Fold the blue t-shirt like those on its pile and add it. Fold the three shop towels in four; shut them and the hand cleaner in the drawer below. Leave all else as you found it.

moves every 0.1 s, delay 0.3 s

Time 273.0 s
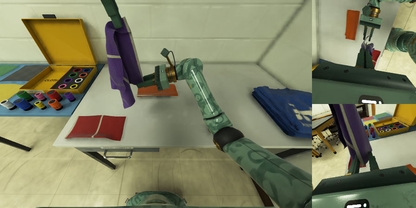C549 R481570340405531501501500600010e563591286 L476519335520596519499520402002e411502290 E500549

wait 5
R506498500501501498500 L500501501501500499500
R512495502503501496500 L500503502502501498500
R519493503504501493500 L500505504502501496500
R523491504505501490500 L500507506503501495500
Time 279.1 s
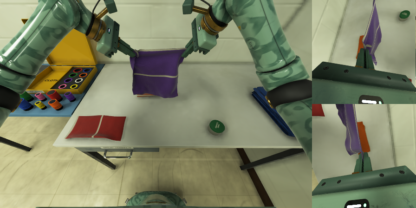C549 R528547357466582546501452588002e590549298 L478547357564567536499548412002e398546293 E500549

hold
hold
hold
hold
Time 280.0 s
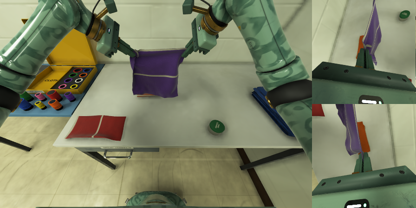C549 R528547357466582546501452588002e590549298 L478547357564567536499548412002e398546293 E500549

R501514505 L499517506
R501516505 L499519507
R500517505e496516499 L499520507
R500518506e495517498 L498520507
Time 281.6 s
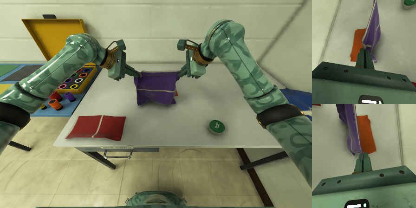C549 R528571354467582546501451587002e593567292 L479572354563568537499548412002e395561288 E500549

R501512482498499501500 L499514482
R501512482497500500500 L498513482498500501500
R500513482 L498513483497500501500
R500513482498500500500 L498513483497499501500
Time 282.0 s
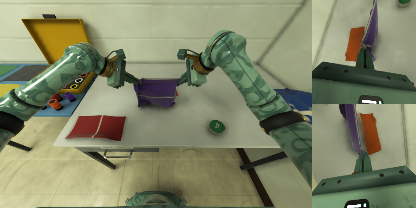C549 R528576346466583544501453588002e596571289 L479577347563569536499547412002e391563284 E500549

R501513482497500501500 L498514483497499501500
R501514482496500501500 L498515483497500501500
R500515483496499501500 L498516484496500501500
R500515483496499500500 L498516484496500501500
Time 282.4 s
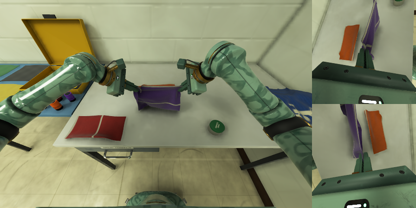C549 R528581339467585542501456590002e599573286 L479582340563570534499544410002e388565280 E500549

R500515483496500500500 L498516484495499501500
R501515483495500500500e504509492 L498516484495499501500
R501515484495500501500 L498516484495500501500
R500514487494500501500 L498516487495500501500
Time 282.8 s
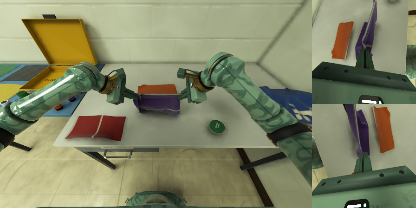C549 R528588333467587537501461592002e601576282 L479589334563572530499539408002e386567277 E500549

R500514490493500500500 L498515490493500501500
R501514491492500500500 L498515492492500501500
R501514494492500501500 L498515495492500501500
R501514500492500501500 L499514501492499501500
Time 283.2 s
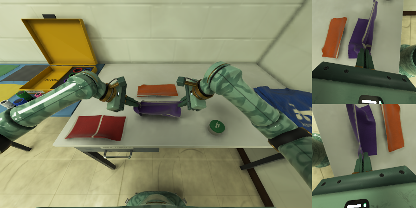C548 R528594328466589530501468595002e602579280 L479595329563574524499532405002e385569275 E500549

R500513506491500501500 L498513507491499501500
R500512509491500500500 L498513510491500501500
R500512510492500500500 L498513510492500501500
R501510508494500501500 L499510508494499501500
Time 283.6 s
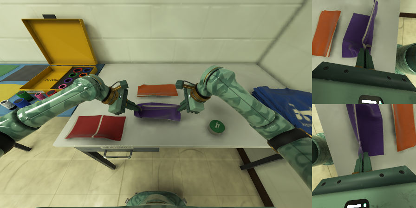C548 R528600328466592520501480598002e601579280 L479601329563576515499520402002e387571277 E500549

R501506505495500501500 L498508506495499501500
R501503502 L498504503497500501500
hold
hold
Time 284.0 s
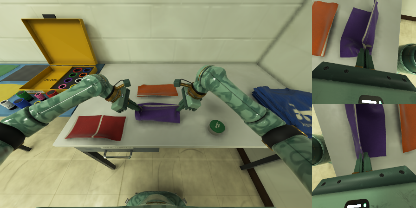C549 R528604331466593511501489599002e598579282 L479605332563577508499511401002e391571279 E500549

hold
R500492501501500500500 L499493501501500501500
R500484503503500500500 L499486503502500501500
R500474504504500501500 L499477505504499501500
R500468505505500501500e501487508 L499470506505499501500
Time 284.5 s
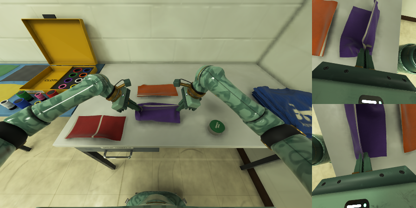C548 R528605332466594510501490599002e598579283 L479605333563578507499511401002e391571280 E500549

R500464506506500500500e500484509 L499466506506500500500
R500463507506500500500e500482510 L499466506506500500500
R500463507506500501500 L499466506506500500500
R500464506506500501500 L500465506506500501500
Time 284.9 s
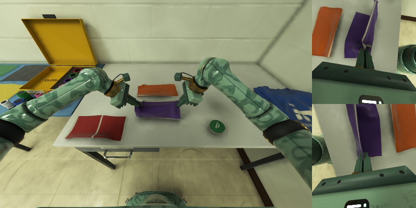C548 R527594334466593516501483599002e598573286 L479595335562577513499517401002e390567281 E500549

R500464506506500500500 L500466506506500501500
R499464506506500499500 L500468506505500501500
R498464505504500498500 L500472506503499500500
R498464505501501496500 L500476505
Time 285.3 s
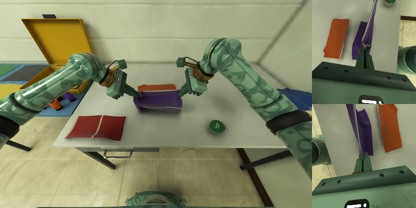C549 R527579337466591524501475597002e598565290 L479582337563575519499525403002e390561284 E500549

R498464504500502495500e490465513 L501479505
R497464504500502495500 L501479505
R497465504500502495500 L501479504
R497465505500502495500 L501479504
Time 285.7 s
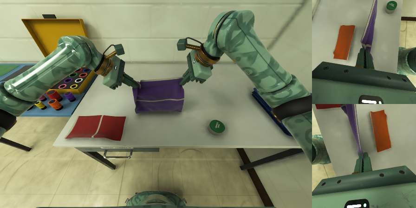C549 R527565339471591528501471596002e596552295 L479571340563575522500529404002e391555287 E500549

R498464505500501495500 L501479504
R498465504501501495500 L501480505
R498465504501502494500 L501480505
R497465504500502494500 L501480504
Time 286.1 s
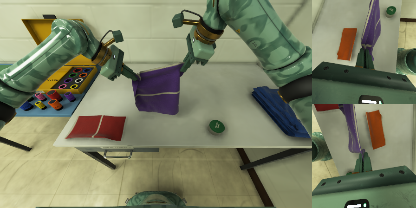C549 R525551342478593529502471596002e591537299 L480563342563575522499529404002e393551289 E500549

R497465504500502494500e482467500 L502481504
R496468504501502494500e481466498 L502484504501500500500
R491474504501503492500e477463495 L504494504500501498500e502495502
R486478503500503489500e470462494 L505504503500501497500e504509502
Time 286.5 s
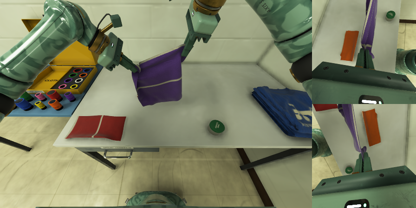C549 R524537343487595529501471596002e585522299 L481555344563575522499529404002e396546292 E500549

R483483503500504487500e464466493 L505511503500501496500
R483483504501504487500e461467491 L505511503500501496500
R484482503501504487500 L506510503500501496500
R485483502501504488500 L507510502501501496500
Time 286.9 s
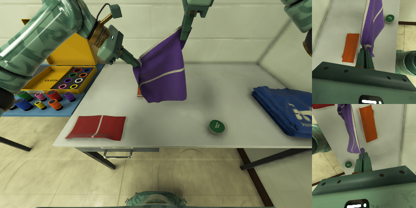C548 R520527345501596529501471596002e572506297 L483553346565573521499529404002e397548293 E500549

R487486502501503490500e462484489 L506509502501501497500
R491489502501502493500e471486489 L504508501500501498500
R496492500501501496500e484492493
hold
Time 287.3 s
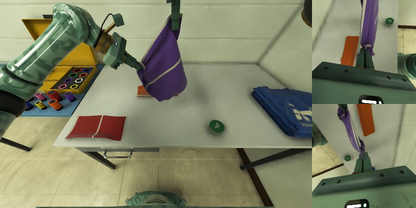C548 R513521347520594528502471596002e555497293 L485557347570568520499529404002e398553293 E500549

R500498499
L499503500
hold
hold
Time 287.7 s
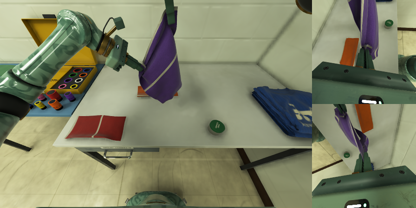C548 R511519347525592528501470595002e551495291 L486557347572566520499529404002e399553292 E500549

hold
hold
L500499499500500500500
hold
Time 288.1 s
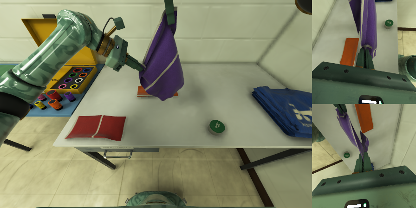C548 R511519347525592528501470596002e551495291 L486558347572566520499529404002e399553292 E500549

hold
hold
hold
L500502500500500501522
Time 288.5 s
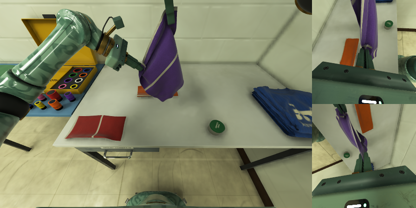C549 R511519347525592528501470595002e551495291 L486557347573566520499529404002e398553292 E500549

hold
L500500499
hold
L500499499500500500526
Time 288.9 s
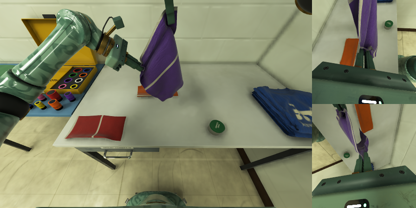C549 R511518347525593529501470595002e551495291 L486558347572566520499529404024e399554292 E500549

hold
hold
hold
hold
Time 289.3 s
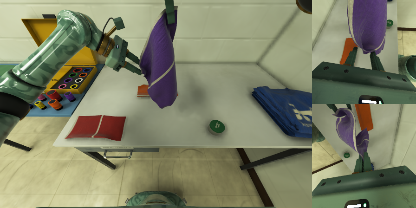C549 R511518347525593528501470595002e551495291 L486558347572566520499529404050e399553292 E500549

hold
hold
hold
hold
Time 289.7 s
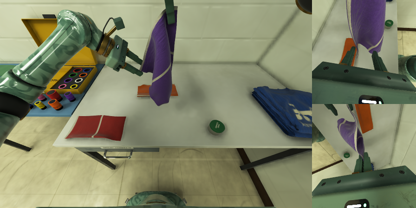C549 R511519347525593528501470596002e551495291 L486558347572566520499529404050e399553292 E500549

L495503499499500498500
L489507499497501496500
L482509499494502493500
L478510499493503490500
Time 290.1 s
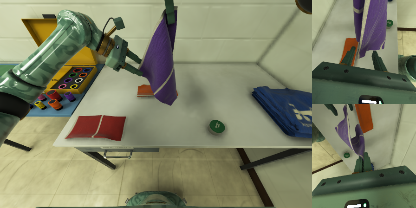C549 R511519347525593528501470596002e551495291 L486558347572566520499529404050e398554292 E500549

L476510500493503488500
L477510499492503487500
L483513499492503487500
L490517499492502488500
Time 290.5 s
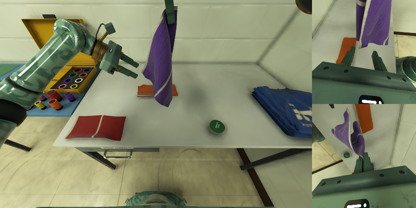C549 R511519347525593528501470595002e551495291 L478562347580559512499521402050e393560287 E500549

L496520499491501488500
L498519499491501489500
L498516500493501491500
L499511500495500493500
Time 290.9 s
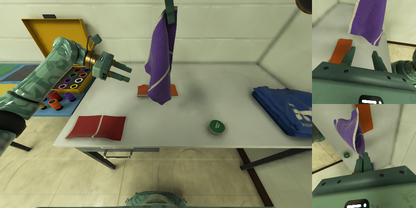C549 R511519347525593528501470596002e551495291 L472568347590544503499510400050e393567283 E500549

L500506499
L500502499499500499500
hold
hold
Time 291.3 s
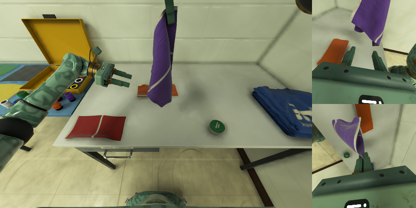C549 R511519347525593528501470596002e551495291 L471574347594533499499500400050e394572282 E500549

hold
hold
hold
hold
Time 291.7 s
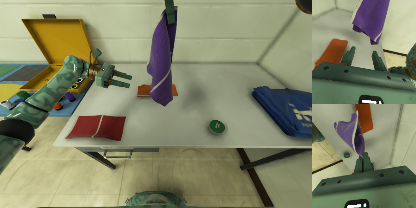C549 R511519347525593528501470596002e551495291 L471574347594533498498500400050e394572282 E500549

hold
hold
hold
hold
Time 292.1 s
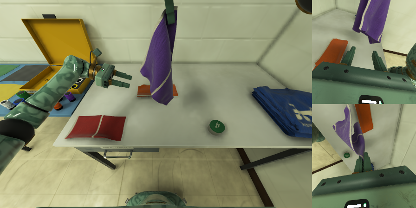C549 R511519347525593528501470596002e551495291 L471574347594533498498500400050e394572282 E500549

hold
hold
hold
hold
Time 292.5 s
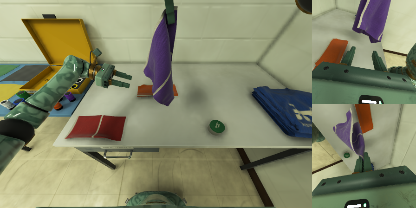C549 R511519347525593528501470596002e551495291 L471574347594533498498500400050e394572282 E500549

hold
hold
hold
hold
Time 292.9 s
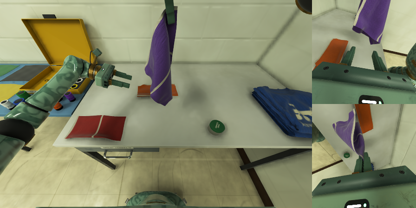C549 R511519347525593528501470596002e551495291 L471574347594533498498500400050e394572282 E500549

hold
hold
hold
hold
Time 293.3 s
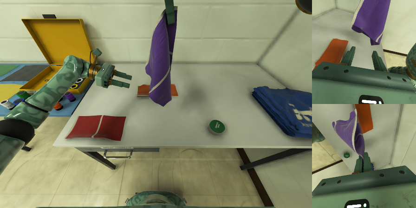C549 R511519347525593528501470596002e551495291 L471574347594533498498500400050e394572282 E500549

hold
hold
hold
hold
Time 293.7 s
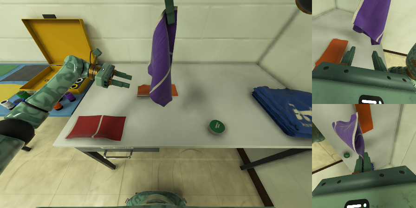C549 R511519347525593528501470596002e551495291 L471574347594533498498500400050e394572282 E500549

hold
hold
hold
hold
